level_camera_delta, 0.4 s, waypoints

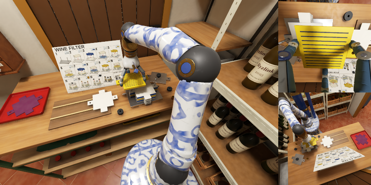R -46 430 507, -3 100 3, -98 -3 19, 122, tips 0 -80 146, 64 39 147, -45 28 147. Base. Camera 592, 0 74 67, 100 0 0

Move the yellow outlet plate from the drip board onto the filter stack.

R567500514500500499485t499518504i476484504m518489497 B500500500
